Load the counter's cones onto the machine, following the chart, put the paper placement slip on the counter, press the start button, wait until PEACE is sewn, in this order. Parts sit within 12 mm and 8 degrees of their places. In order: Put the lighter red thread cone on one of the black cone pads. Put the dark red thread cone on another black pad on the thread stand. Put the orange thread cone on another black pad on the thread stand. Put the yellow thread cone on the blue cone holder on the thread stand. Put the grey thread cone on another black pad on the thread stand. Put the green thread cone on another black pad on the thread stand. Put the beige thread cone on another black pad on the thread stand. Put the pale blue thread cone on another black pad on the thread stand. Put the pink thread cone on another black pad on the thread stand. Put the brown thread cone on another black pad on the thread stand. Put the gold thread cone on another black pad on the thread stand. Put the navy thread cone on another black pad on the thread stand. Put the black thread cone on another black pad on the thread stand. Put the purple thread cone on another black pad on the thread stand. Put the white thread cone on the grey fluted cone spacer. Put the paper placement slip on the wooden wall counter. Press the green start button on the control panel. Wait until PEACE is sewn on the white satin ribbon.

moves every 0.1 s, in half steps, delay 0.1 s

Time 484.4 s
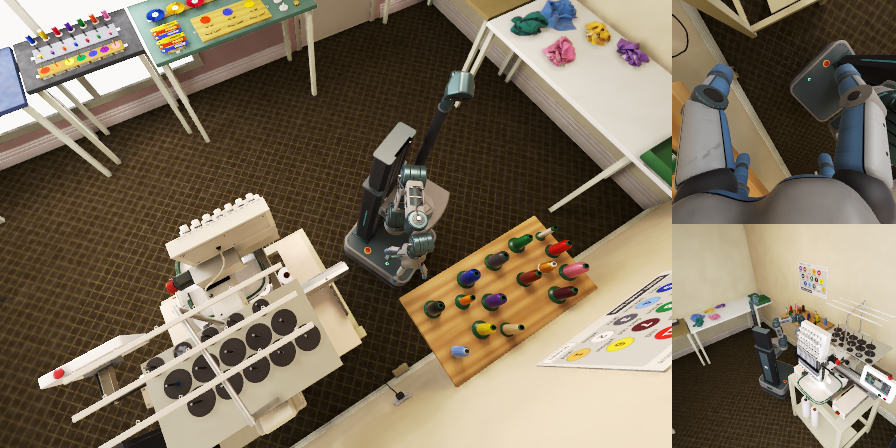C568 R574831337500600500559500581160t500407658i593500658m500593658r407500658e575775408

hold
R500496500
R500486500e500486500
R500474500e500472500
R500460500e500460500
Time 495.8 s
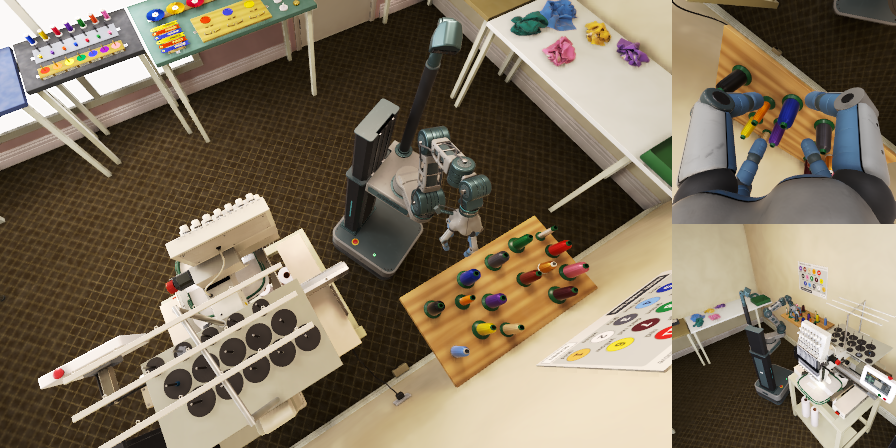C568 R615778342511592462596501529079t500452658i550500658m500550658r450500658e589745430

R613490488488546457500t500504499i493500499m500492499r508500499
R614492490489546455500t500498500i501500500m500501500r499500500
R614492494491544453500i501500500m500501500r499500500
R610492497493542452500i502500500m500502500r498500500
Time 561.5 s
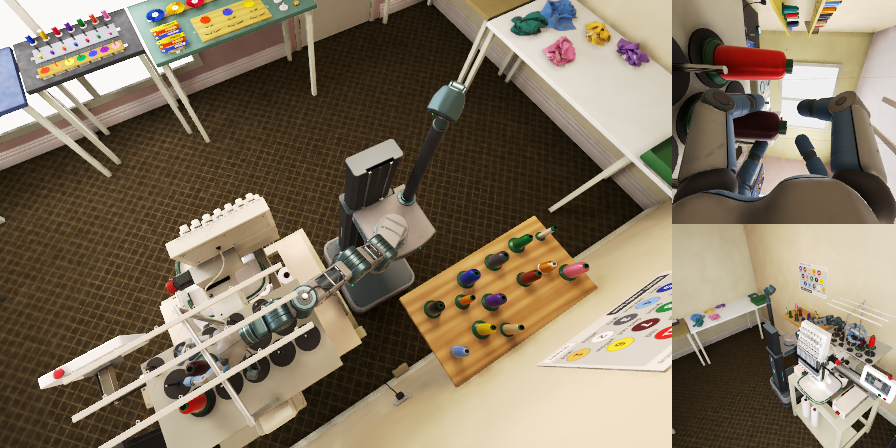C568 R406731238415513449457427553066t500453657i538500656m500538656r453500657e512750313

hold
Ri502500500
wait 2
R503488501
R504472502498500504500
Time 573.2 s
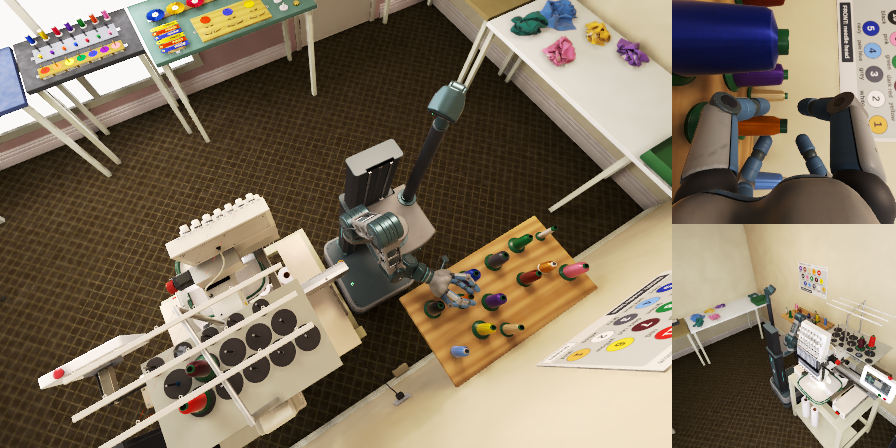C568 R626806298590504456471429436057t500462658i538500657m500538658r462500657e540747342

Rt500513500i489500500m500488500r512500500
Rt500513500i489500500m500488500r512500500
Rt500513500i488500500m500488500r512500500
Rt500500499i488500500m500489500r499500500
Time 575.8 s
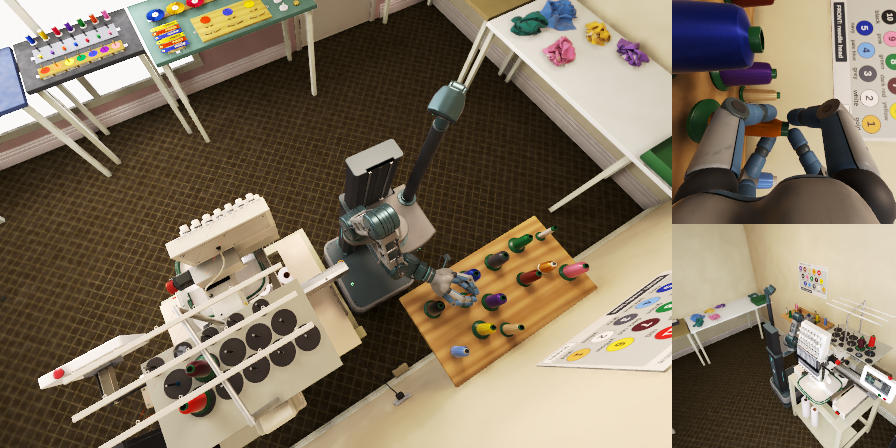C568 R626799297590504456471429435027t500474657i519500654m500520654r471500658e536743348

R471440464499504498500
R460428452499506498500
R449420445500508500500i499500500m499498500
R436418439499512498500
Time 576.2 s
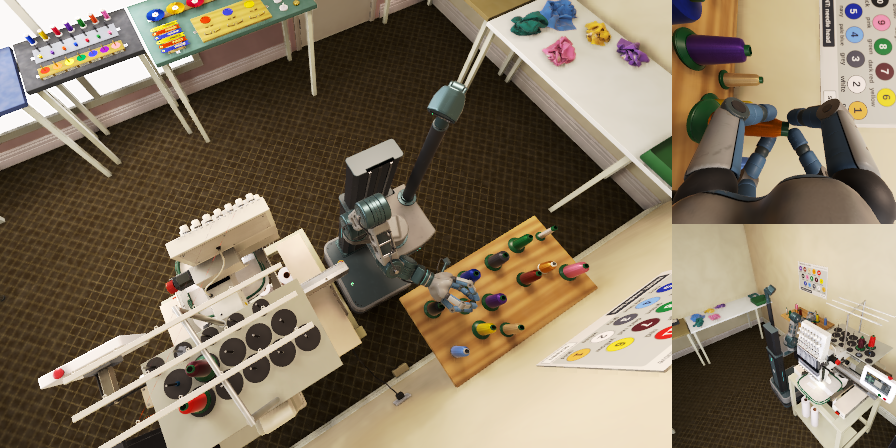C568 R619786289588502452468429437027t500474657i519500654m500520654r471500658e529739356

R424418434499514498500
R415424433497516499500
R409430434497518499500
R405436434497520499500i499500499m499498499
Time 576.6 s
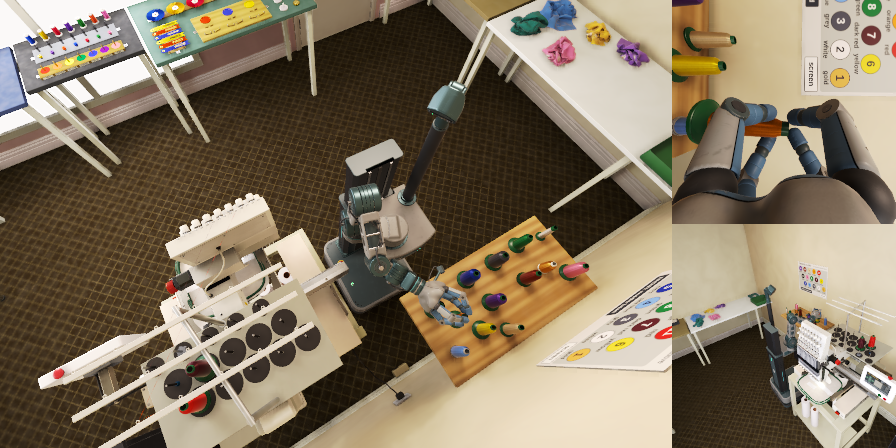C568 R602769275583502444461429441027t500474657i519500654m500520655r471500658e523737365

R401440437500522500500
R398442439500524500500m499498499
R397442441498526501500m499498499
R397446444499526503500m499499499
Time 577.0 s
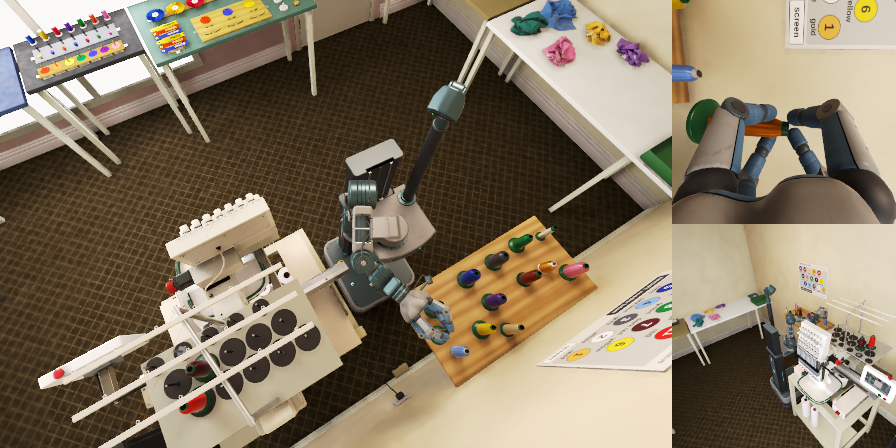C568 R581757262573502431453429448027t500474657i519500654m500520655r471500658e521737369

R393446446501528502500m499499499
R391446450503530501500m499498500r514500495
R390446453502530503500m498498500
R390446456502532503500t500508497i498500499m498497499r514500494
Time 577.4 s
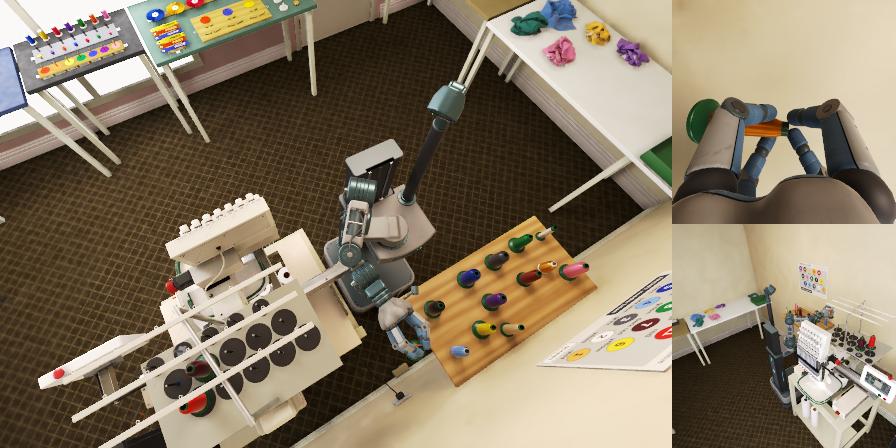C568 R558745250557504418445428458027t500474657i519500654m500520655r471500658e520737371

R389448458504534502500t500507498i499500500m498498499r514500495e490502499
R390448463504534502500t500508497i497500499m498497498r515500494
R386448468504534502500t500509496i496500498m498496498r517500493
R386450468504536502500t500510496i494500497m498494497r518500492
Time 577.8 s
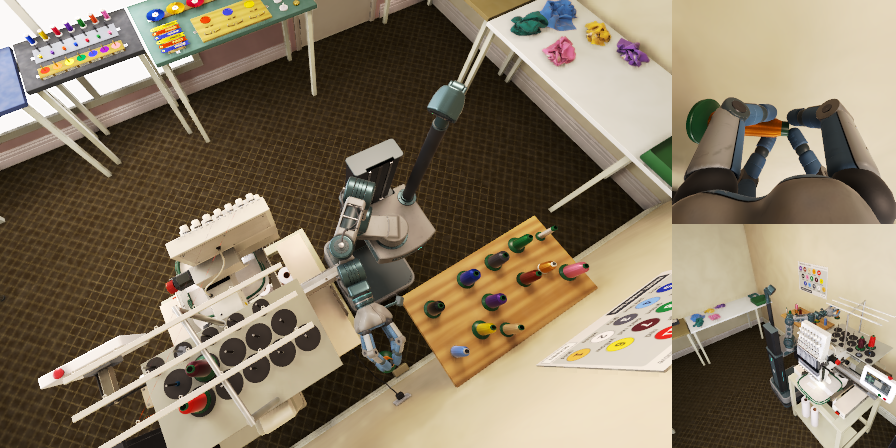C568 R534734242537507407438428470026t500474657i518500654m500519655r471500658e519737370

R387452469504538502500m498495498
R389452477504538502500i496500498m498495498
R388454480503538501500m498495498
R384456480503540501500m498495498
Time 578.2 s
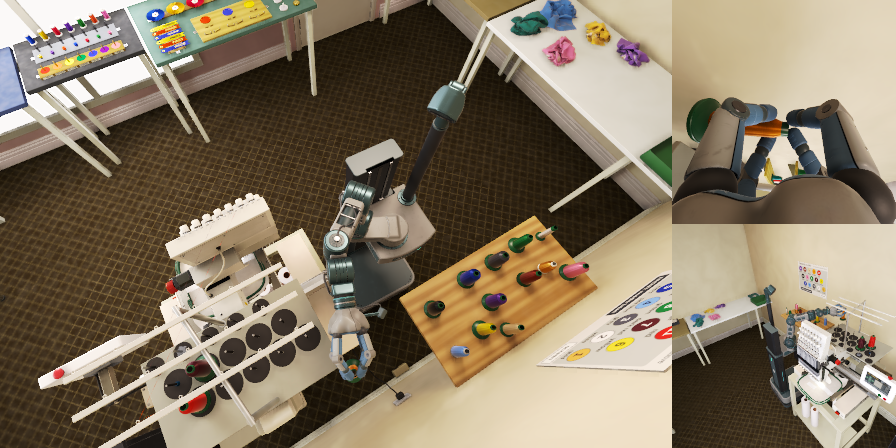C568 R509724236511511401433428484026t500474657i518500653m500519655r471500657e518737366

R381456483503542501500m498495498
R380458485501544502500m498495498
R380460485501546502500m498496498
R381466487501546502500m498496498
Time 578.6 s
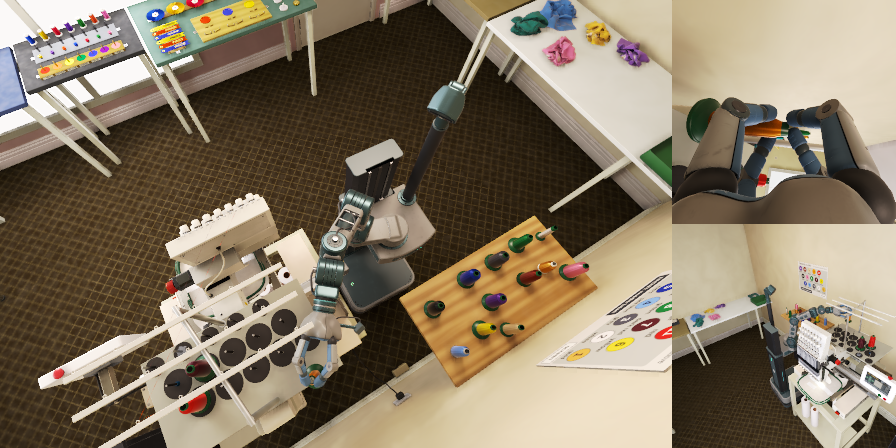C568 R482715232481513403431427504025t500474657i518500653m500519655r471500657e517738358

R383470486499546503500m498496498e490512428
R390476486497544502500m498496498
R397484489495542503500m497496498
R395490487494544506500m497496498
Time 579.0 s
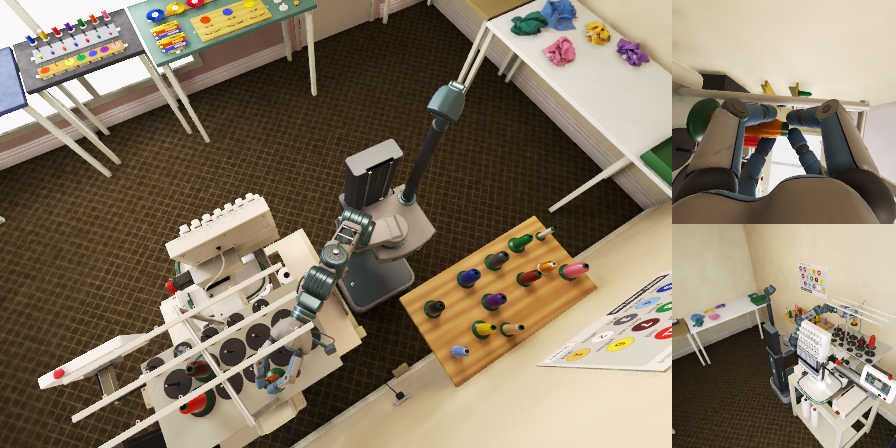C568 R457709230452512413436427525026t500474657i518500653m500519654r471500657e515740344

R394496486495548508500m497496498
R400508487494546509500m497496498
R412514487492542510500m497496498
R432512493492534510500m497496498
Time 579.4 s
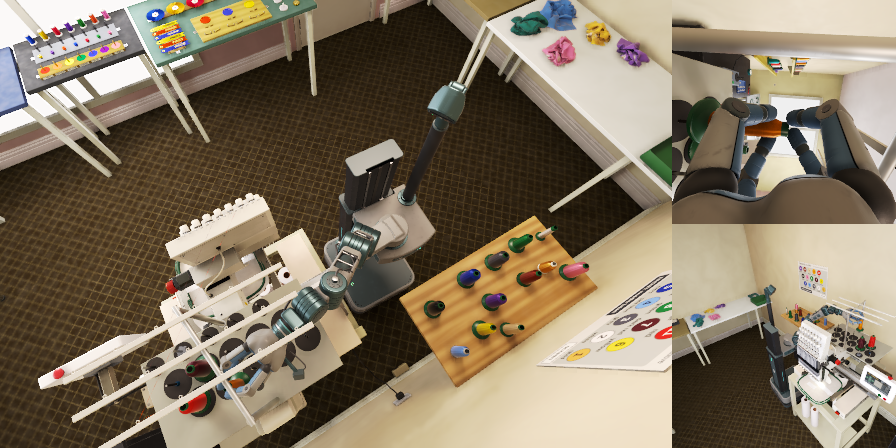C568 R435709229427506432451426546026t500474657i517500653m500519654r471500657e514745324

R455512493495524508500m497496498
R481508496m497496498
R494502499t500508497i499500499m497498499r516500493
Rt500507497i500499500m497500500r514500494
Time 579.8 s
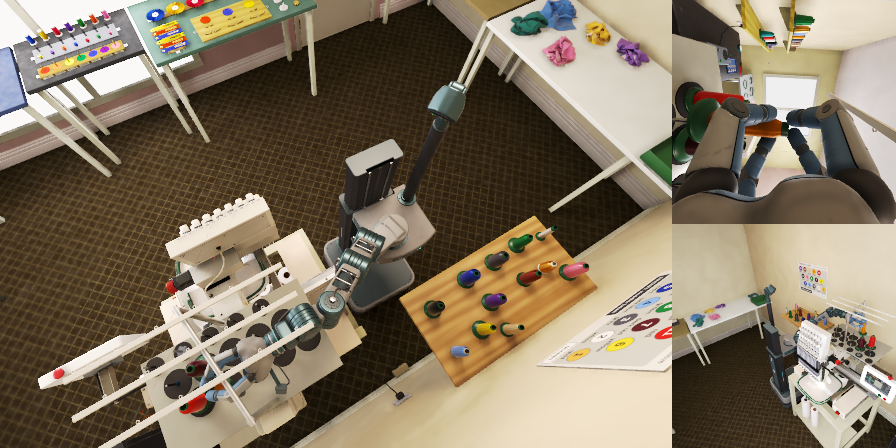C568 R427711228418502442460426554026t500474657i518500653m500519654r471500657e514750312

Rt500507498i501500501m497500501r514500495
Rm497500500
Rm497499500
R500502500i499500499m498499499r514500494
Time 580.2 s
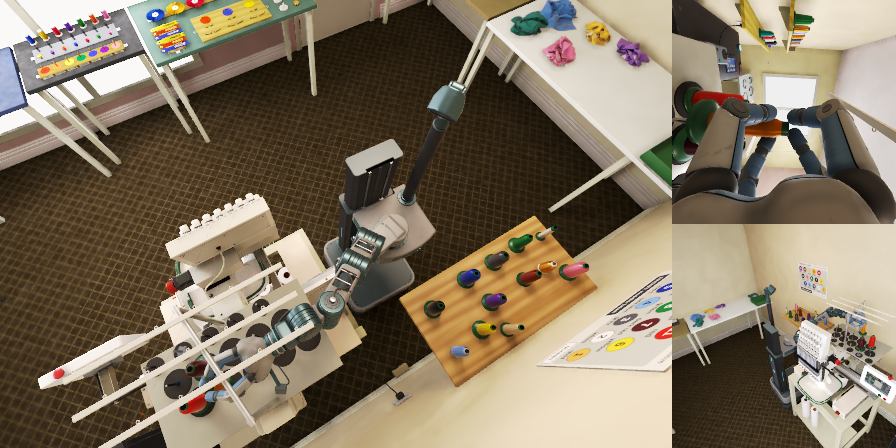C568 R427711228418501442461426554027t500474658i519500654m500520655r471500657e514750312

R499508498m498499499
R499514498m498499499
R497520499i501500500m498499500
R499526498m498499500
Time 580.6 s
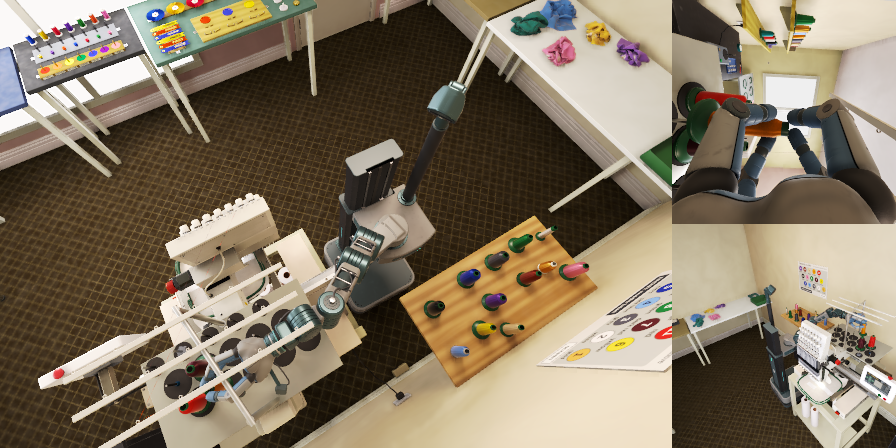C568 R426713228418501442461426554027t500474658i519500654m500520655r471500657e514750313

R497530499503500498500m498499500
R496534498504500495500i498500500m498499500
R495538496504500495500m498499500e493504504
R494542494506500494500m498499500
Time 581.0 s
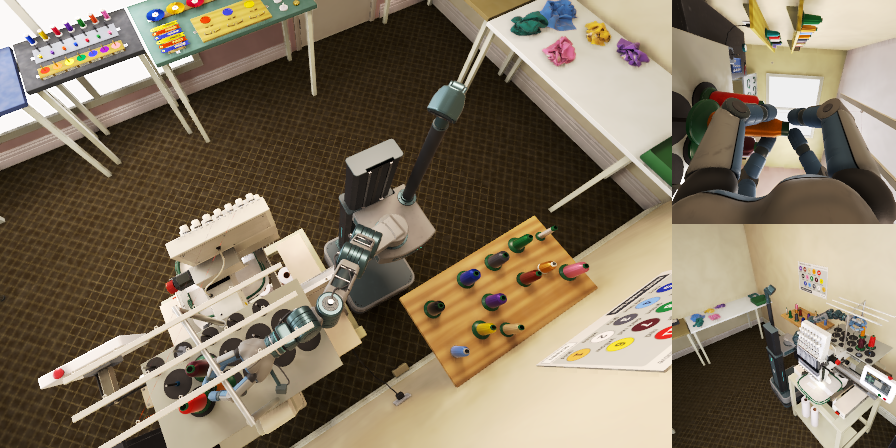C568 R426719227418503443460425553027t500474658i520500654m500520655r471500657e513749317

R493540497505500492500i501500500m498499499
R496536498503500493500m498498499
R499530498502500496500m498499499
R500524500i498500500m498499500
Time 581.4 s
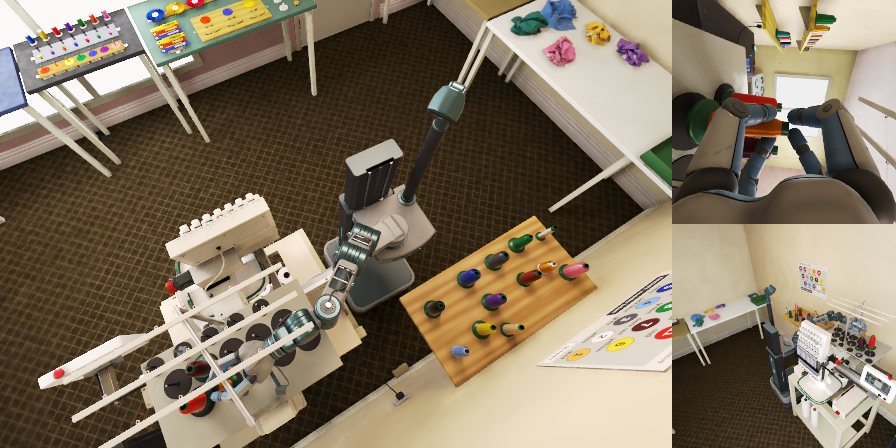C568 R425728226418509443456426551027t500474658i520500654m500520655r471500657e512749318

R500518500m498499500
R500510500m498499500
R500504500i500500499m498499500
Rm498499499
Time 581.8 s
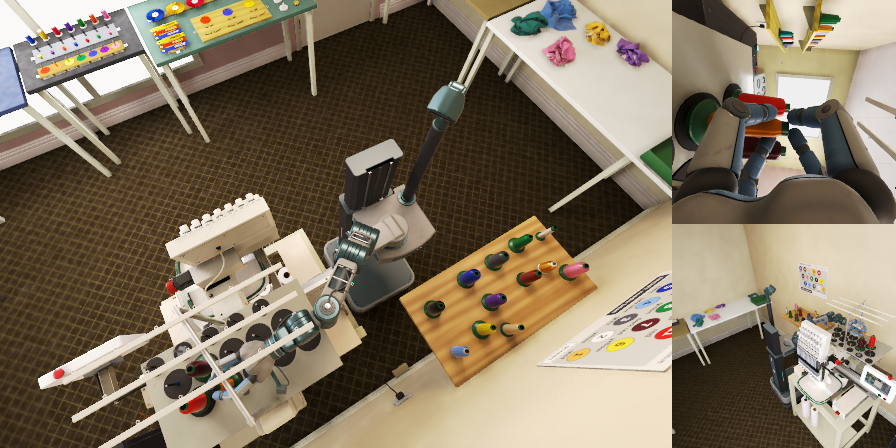C568 R424731226418509443456426550027t500474658i519500654m500520655r471500657e512749319

Rm498499499
Rm498499499
Ri499500500m498499500
Rt500504499m499499500r507500498
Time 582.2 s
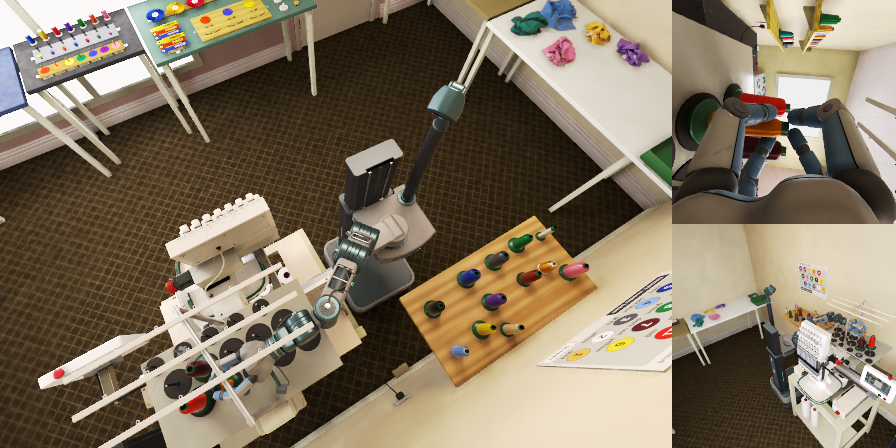C568 R424731226418510443456426550027t500474658i519500654m500520655r471500657e512749320

Rt500499500i500500501m500500501r499500500
Rt500498500i502500500m500502500r498500500
Rt500496500i505500500m500505500r496500500
Rt500492499i509500501m500510500r493500499
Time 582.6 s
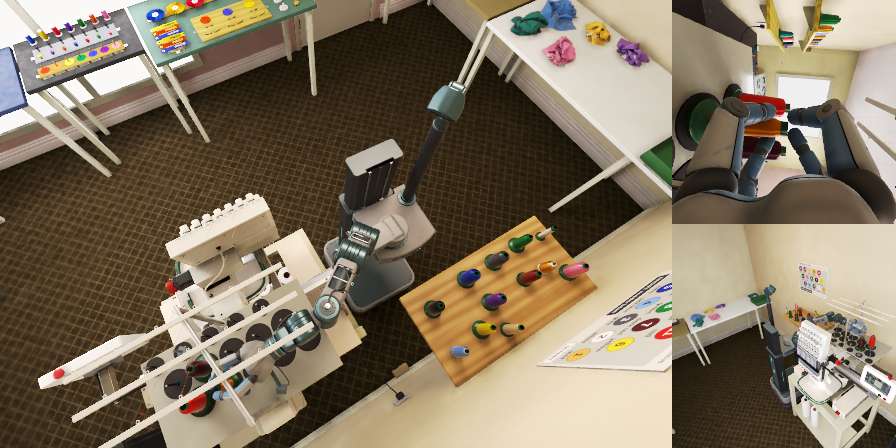C568 R425731226419509443456426550030t500472658i520500654m500521655r468500658e512749319

Rt500492499i511500502m500511501r492500499
Rt500495500i510500503m500509502r497500500
Rt500499500i507500502m500506502r501500500
Rm500504501
